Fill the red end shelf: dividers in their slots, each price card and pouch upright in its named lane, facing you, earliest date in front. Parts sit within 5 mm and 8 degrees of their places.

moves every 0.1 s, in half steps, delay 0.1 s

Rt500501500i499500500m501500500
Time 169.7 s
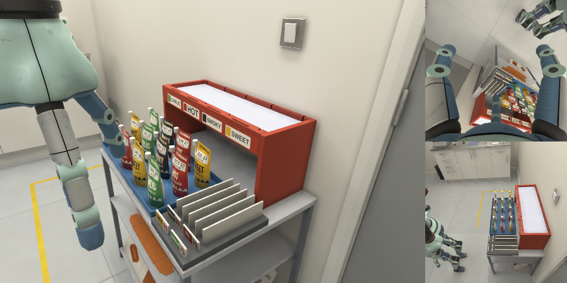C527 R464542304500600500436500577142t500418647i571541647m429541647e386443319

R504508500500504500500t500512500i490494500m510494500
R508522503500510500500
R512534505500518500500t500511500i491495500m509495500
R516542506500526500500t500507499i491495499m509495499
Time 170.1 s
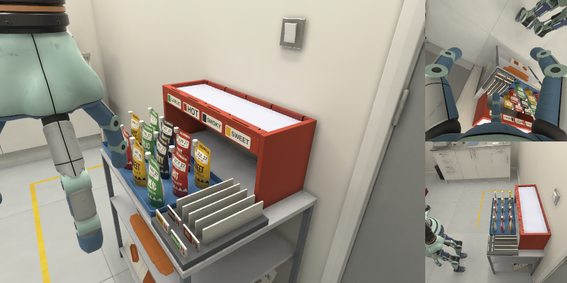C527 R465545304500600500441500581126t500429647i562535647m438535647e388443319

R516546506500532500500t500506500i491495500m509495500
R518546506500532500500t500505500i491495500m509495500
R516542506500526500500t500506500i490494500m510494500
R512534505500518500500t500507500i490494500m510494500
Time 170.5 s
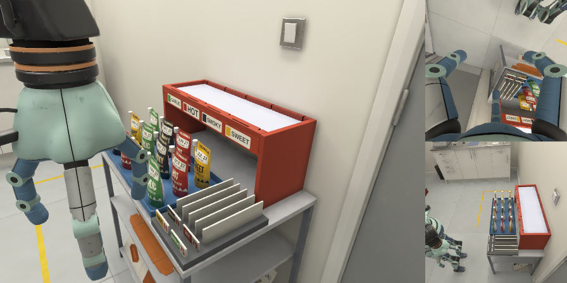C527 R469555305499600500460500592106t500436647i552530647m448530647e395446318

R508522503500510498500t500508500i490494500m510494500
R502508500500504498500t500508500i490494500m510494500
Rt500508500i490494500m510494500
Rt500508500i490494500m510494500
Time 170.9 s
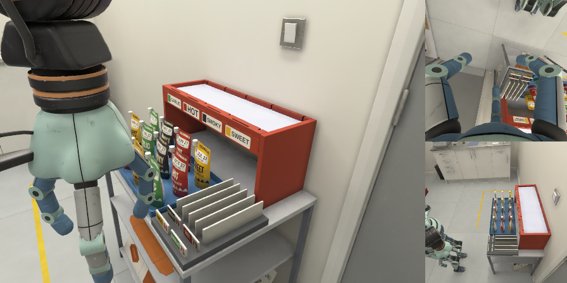C527 R470559306500600500467500594082t500446647i540523647m460523647e399448318

Rt500508500i489494500m511494500
Rt500511500i489494500m511494500
Rt500512500i489494500m511494500
Rt500512500i489494500m511494500
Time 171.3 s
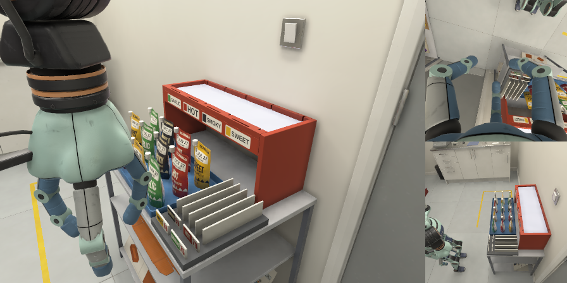C527 R470559306500600500467500594056t500457647i528516647m472516647e398448318

Rt500512500i489494500m511494500
Rt500513500i495497500m505497500
Rt500513500i496497500m504497500
R500498502t500507500i498498499m502498499
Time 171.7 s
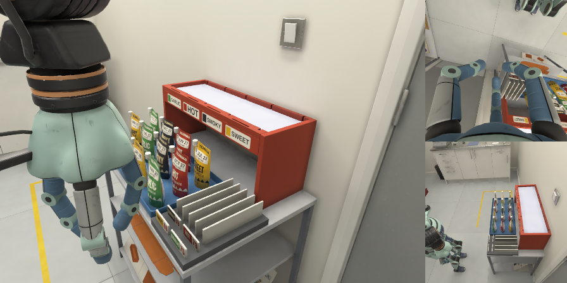C527 R470559306500600500467500594030t500472647i518511647m482511647e398448318

R502488502t500508497i487492494m514492494e502488500
R504474502t500505500i499500500m501500500e504472498
R504470502t500510496i488494494m512494494e504464496
R500484500t500501501i505503502m494503502e506472497
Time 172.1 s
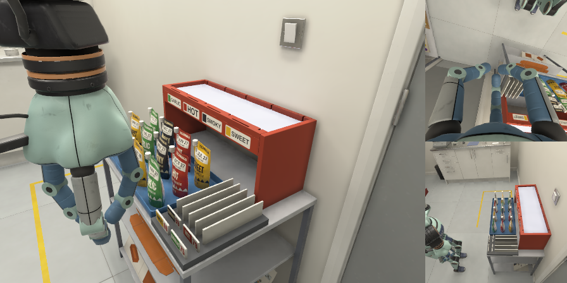C527 R471554306501600500467500594014t500481646i512507645m489507645e398445318

R496500496
hold
hold
Rm499501501
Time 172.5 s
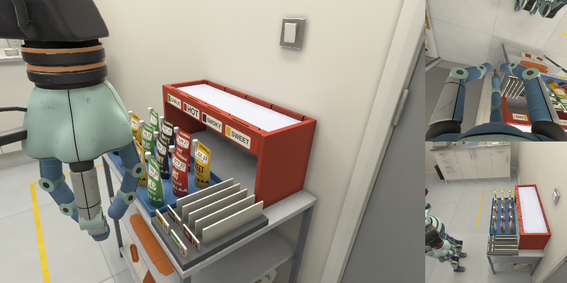C527 R470554306500600500467500594019t500482646i515509646m485509646e400441318

hold
B501501500
B506505499
B513511498
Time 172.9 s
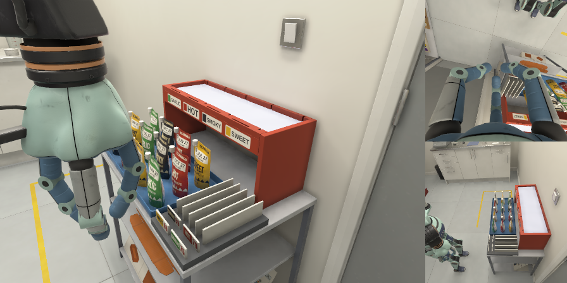C527 R470554306500600500467500594020t500482646i516509646m484509647e399441318

B520518496
B526523495
B531528495
B534531494
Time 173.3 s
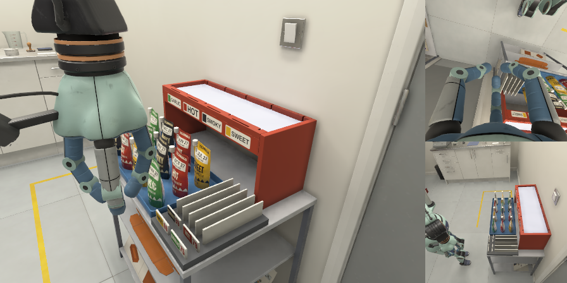C527 R472553317500600500468500595020t500482646i516509646m484509647e401441328

R500500502 B536533493
B537533493
B537533494
B535531494
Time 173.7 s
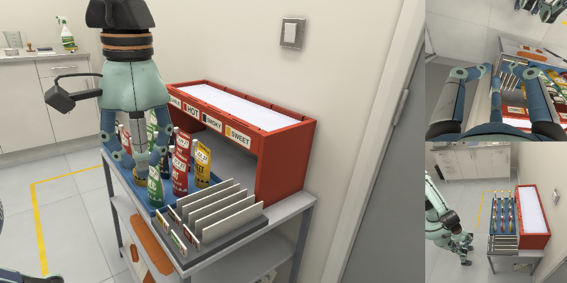C527 R475553337500600500470500595020t500482646i516509646m484509647e404441348

B531527494
B525522495
B519517497
B512511498
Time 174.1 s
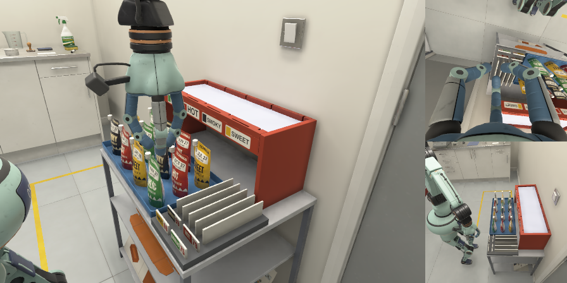C527 R479554352500600500471500596020t500482646i516509646m484509647e408441366

B505505499
hold
B500500500
B501501500
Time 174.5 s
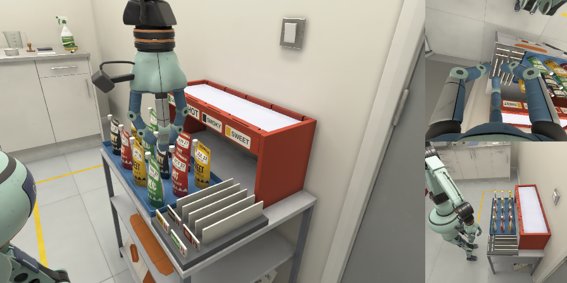C527 R479554354500600500472500596020t500482646i516509646m484509647e409441370

B503502499
B504503499
B504504499
B504504500
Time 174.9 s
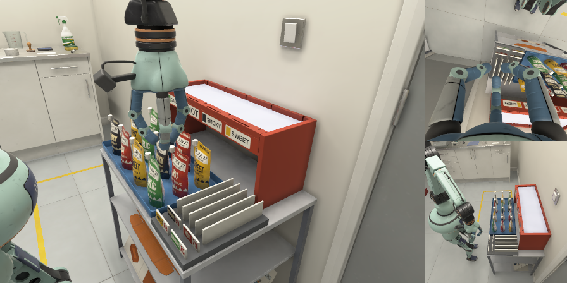C527 R479553356500600500472500596020t500482646i516509646m484509647e409441371

B505505499
B506505499
B506505499
B506505499
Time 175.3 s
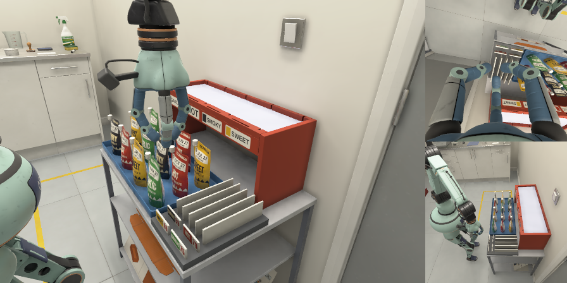C527 R480553359500600500472500596020t500482646i516509646m484509647e409441374

B506506499
B507507499
B507507499
B508507498
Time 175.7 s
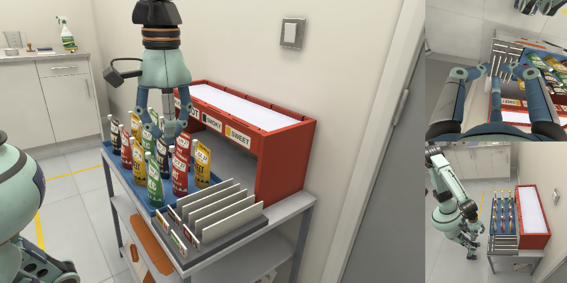C527 R480553362500600500472500596020t500482646i516509646m484509647e410441377

B508507498
B508507499
B507507499
B508507499
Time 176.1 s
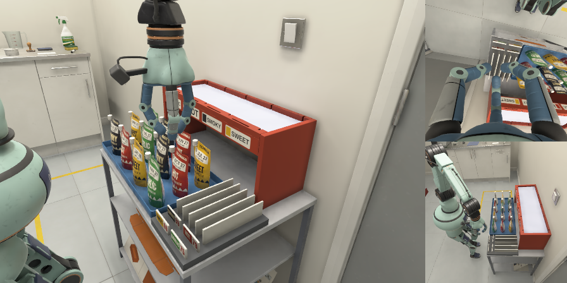C527 R481553366500600500473500596020t500482646i516509646m484509647e411441382

B508507498
B508507498
B507507499
B507506499
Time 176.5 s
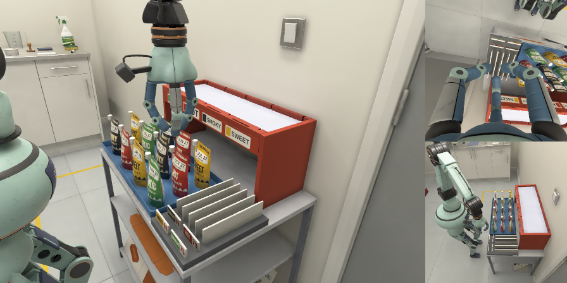C527 R482553370500600500473500596020t500482646i516509646m484509647e412441386

B507506499
B507506499
B506506499
B506505499
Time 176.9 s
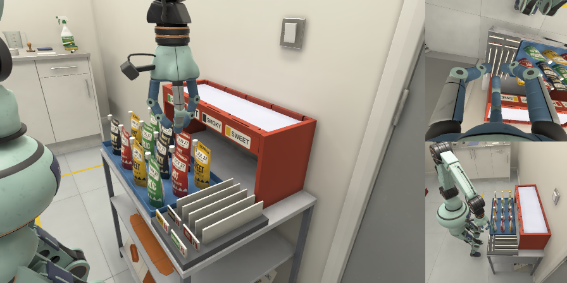C527 R483553374500600500473500596020t500482646i516509646m484509647e413441390

B505504499
B505504499
B504504499
B503503499
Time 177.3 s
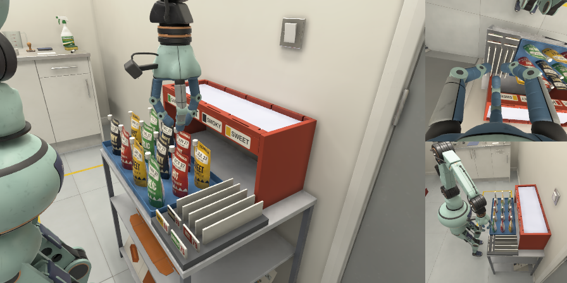C527 R484553376500600500474500597020t500482646i516509646m484509647e414441393

B503503499
hold
B502501500
hold
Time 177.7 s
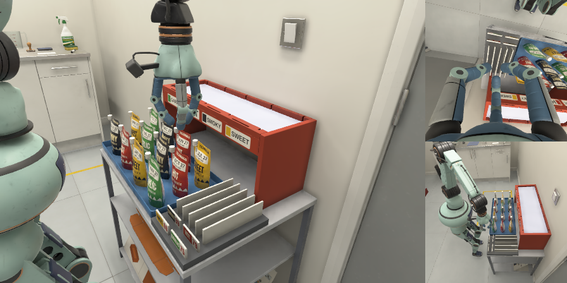C527 R484553378500600500474500597020t500482646i516509646m484509647e414441395

hold
hold
hold
hold
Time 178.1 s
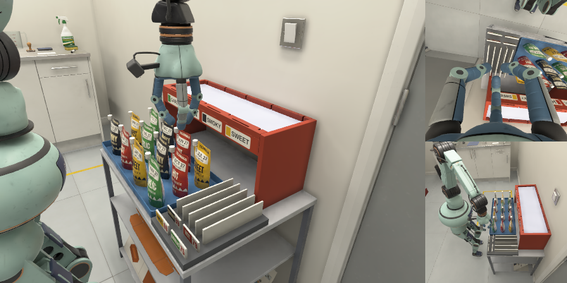C527 R484553378500600500474500597020t500482646i516509646m484509647e414441395

hold
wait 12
R506516503500498500500
R514534503500496500500
R525556507500494500500
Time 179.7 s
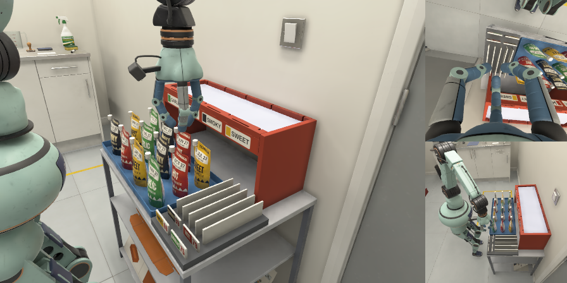C527 R485556378500600500473500596020t500482646i516509646m484509647e415442395

R533574509500490500500
R537586512500488500500
R539590512500486500500
R539594512500484498500
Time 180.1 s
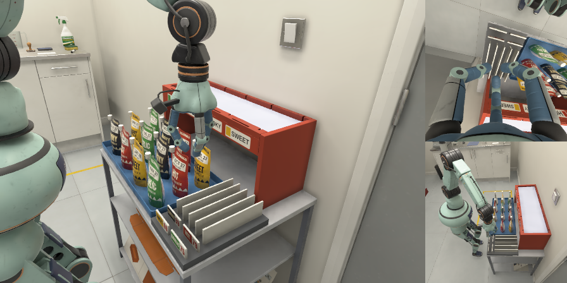C527 R492573380499600500466500594020t500482646i516509646m484509647e428449394

R537594512500482498500
R537592510500482498500
R537592510500482498500
R535592511500484498500
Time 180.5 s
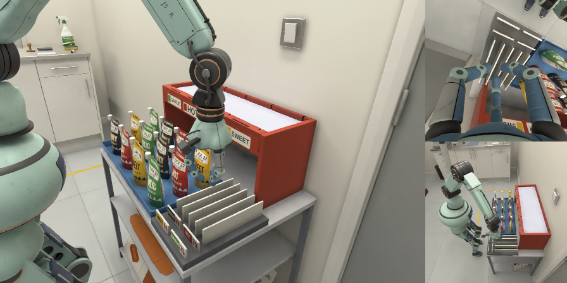C527 R501594383500600500453500588020t500482646i516509646m484509647e444463393

R533594509500486498500
R529588507500488498500
R523582506500490500500
R512562505
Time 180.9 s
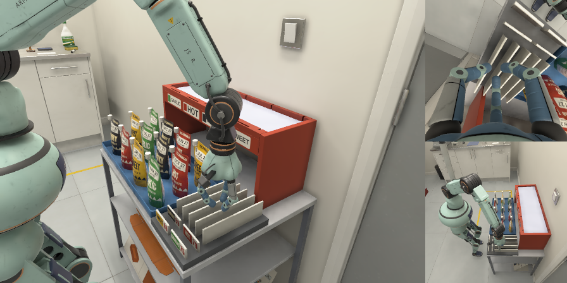C527 R508614385499600500444499583020t500482646i516509646m484509647e456479393

R504540502500498498500
R500520500
hold
hold
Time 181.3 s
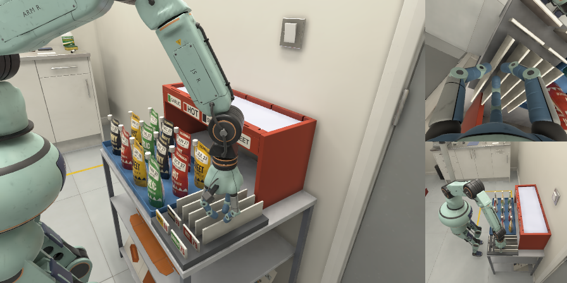C527 R509622385500600500443500582020t500482646i516509646m484509647e460487393

hold
R498516500
R498532500
R500536500
R502532500
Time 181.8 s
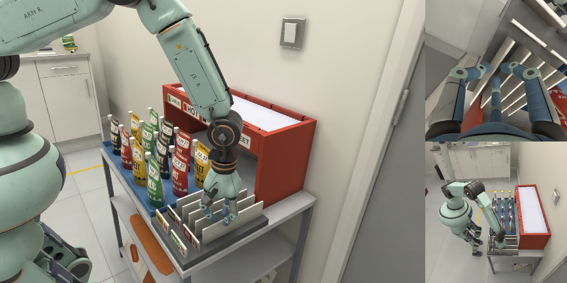C527 R508625385500600500443500582020t500482646i516509646m484509647e461490393

R500518500
hold
R500500500
hold
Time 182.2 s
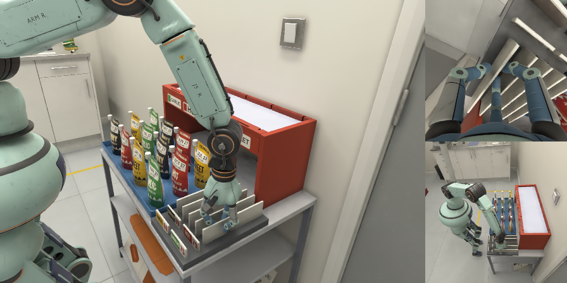C527 R508629385500600500443500582020t500482646i516509646m484509647e462493392

Rt500505500i497498500m505497500
hold
Ri496498500
Rt500505500i496498500m505497499
Rt500505500i496498500m505497499
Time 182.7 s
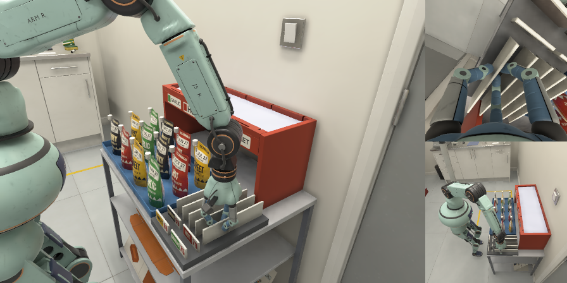C527 R509630385500600500443500582012t500486646i513507646m488507647e462493393

Rt500503500i496498500m505497500
Rt500499500i496497500m499500500
Ri496497500
Ri495497499
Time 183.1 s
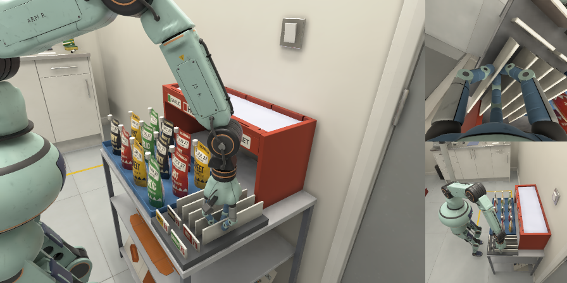C527 R509629385500600500443500582007t500488647i510506647m491506647e462493393

Ri495496499
Rt500509496i492494494m509494495
Rt500516492i484490488m518489489
R500496500t500521488i478486482m524486483
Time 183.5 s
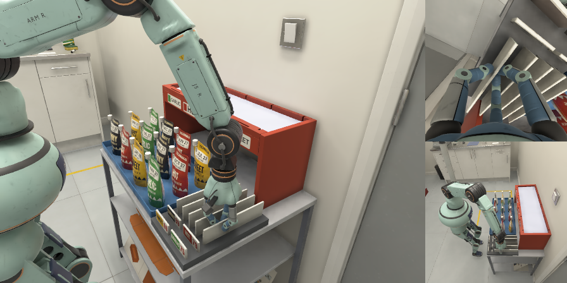C527 R508629385500600500443500582005t500487647i506504647m490506646e462493393

R500482500m521488485
R500464500m521488484
R496446502
R494428503i480487484
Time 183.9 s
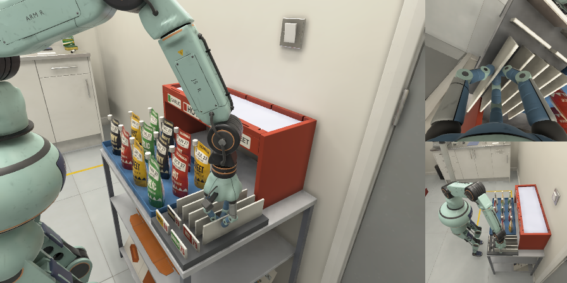C527 R508626385500600500443500582001t500489646i505504645m494504645e461490393

R485412509i480487483
R477402514500500500500
R466400521
R457404530500500500500
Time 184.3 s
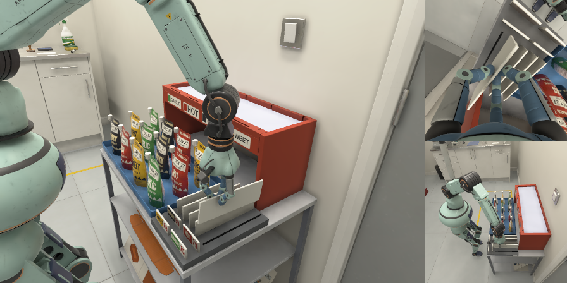C527 R505607387501600500443500582000t500489646i504504645m494504645e453475394

R454410538500500498500
R451414545
R449418553
R446424559
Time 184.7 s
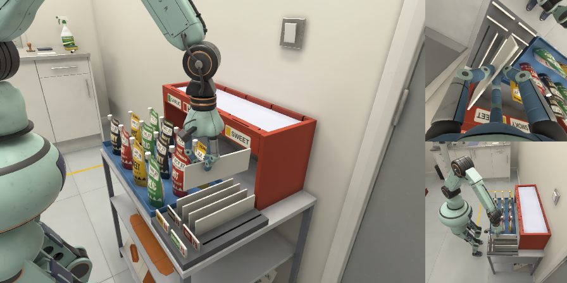C527 R495587395502600500443501582000t500489646i504504645m494504645e438457399

R447430567502500500500
R450438575
R454444582502500500500
R457450588500500498500
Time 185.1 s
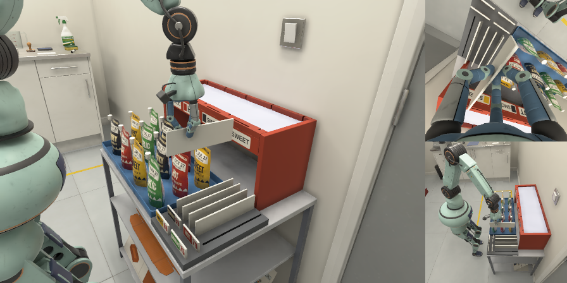C527 R484571409503600500443501582000t500489646i504504645m494504645e422446406

R461458593
R464464597502498500500
R470468602
R476474604502500498500
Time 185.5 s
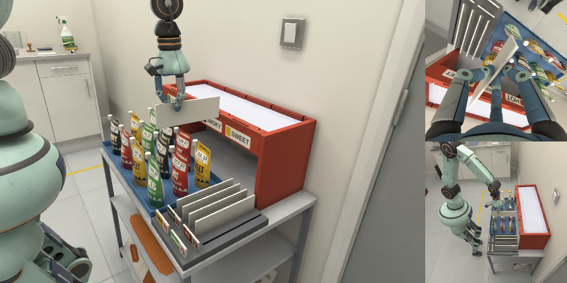C527 R475561429504600500442502582000t500489646i504504645m494504645e410440411

R479480606
R481484607
R485488609504500498500
R487490609
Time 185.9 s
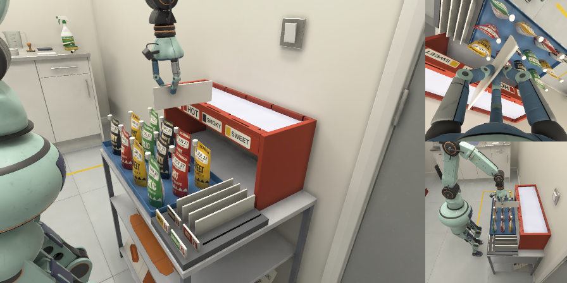C527 R469556453505600500442503582000t500489646i504504645m494504645e407440417

R487492609
R489496609502500498500
R493498610
R495500608
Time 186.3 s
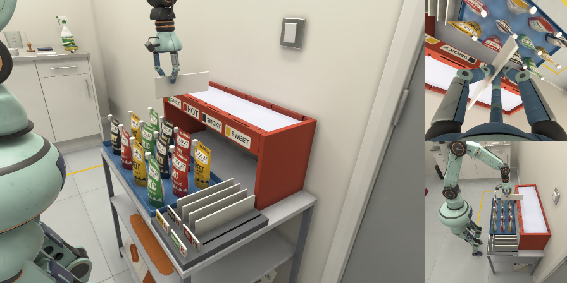C527 R466555477507600501443503582000t500489646i504504645m494504645e409444426

R495502608502500498500
R495502608
R497502610
R497504610502500498500
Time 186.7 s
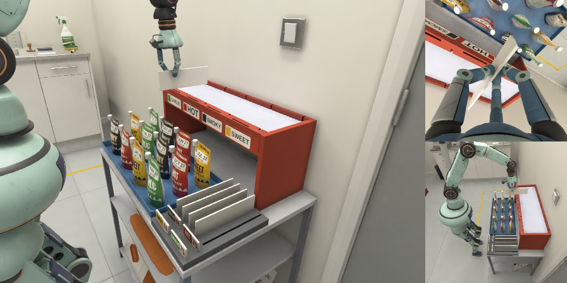C527 R465555501508600502443503582000t500489646i504504645m494504645e412452440

R499508610
R501508609502498498500
R501508609
R502508605502500498500
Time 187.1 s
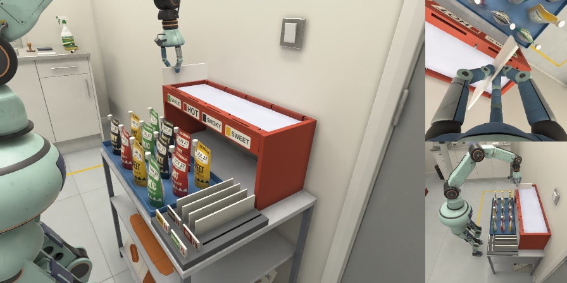C527 R464556526508600502442503582000t500489646i504504645m494504645e415465455

R503508589
R503508571
R502512540
R502514518502500498500
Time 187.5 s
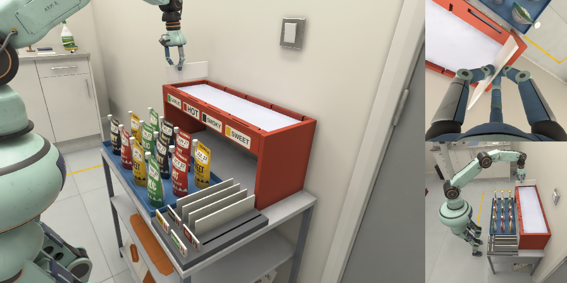C527 R464558545509600502442503582000t500489646i504504645m494504645e417483468

R502508504
R500502500
hold
hold
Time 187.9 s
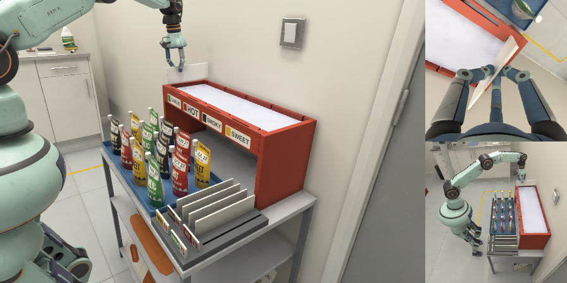C527 R465560547509600503443503582000t500489646i504504645m494504645e417486470

hold
R508504505502500496500
R513508507505500494500
R510508505502500496500
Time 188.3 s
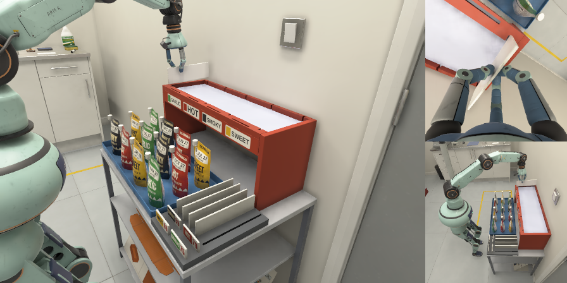C527 R466561548511599504443503582000t500489646i504504645m494504645e417486470

R504506500
R500508500500500498500
R498510500
R498510500
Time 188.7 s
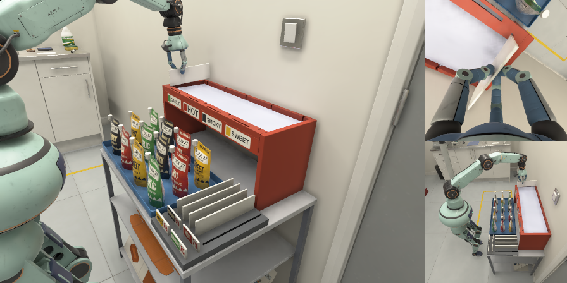C527 R466563549513599504443504582000t500489646i504504645m494504645e418486470

R498508498
R498508498498500502500
R502510500498500504500
R506516503497500506500
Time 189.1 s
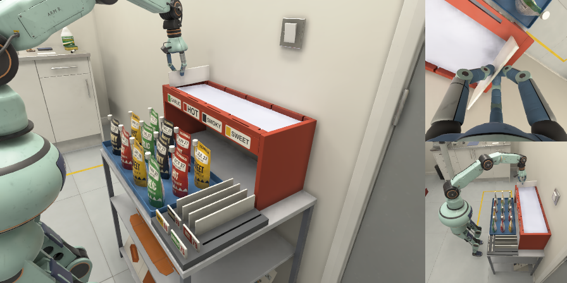C527 R466565548512599504443504582000t500489646i504504645m494504645e418487471

R506520505497500506500
R504512502498500504500
Rm520488485
hold
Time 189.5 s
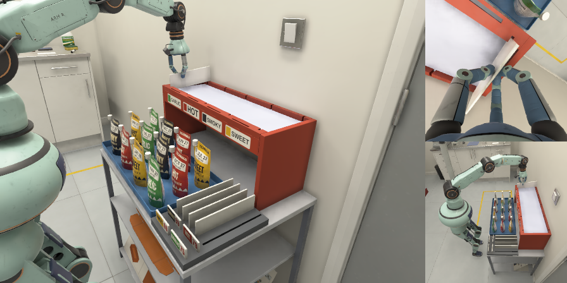C527 R467567549508600502443503582000t500489646i504504645m494504645e419493472

hold
R500494502
R500480502
R500472500
R500472500
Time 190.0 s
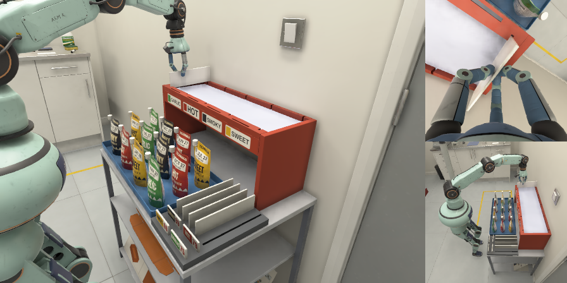C527 R467565549508600502443503582000t500489646i505504645m494504645e419493472

R500482500
hold
hold
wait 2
R496504500500500496500
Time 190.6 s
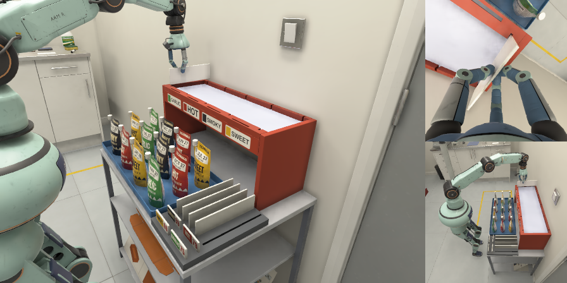C527 R467562549508600502442503582000t500489646i505504645m494504645e419492472

R494508499503500492500
R494508499503500492500
R496510498
R498510498500500500500
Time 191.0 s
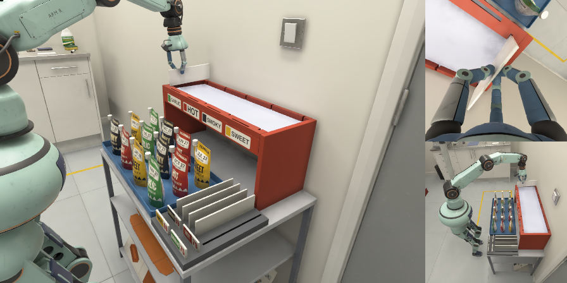C527 R466563549512599503443505582000t500489646i505504645m494504645e418488471

R498510498500500502500
R500510500498500504500
R502510500498500504500
R504516502498500504500
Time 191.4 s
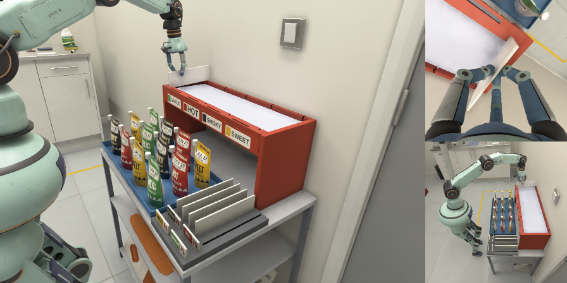C527 R466565549511599502443505582000t500489646i504504645m494504645e418489471

R506518503497500506500
R504514502498500504500
hold
hold
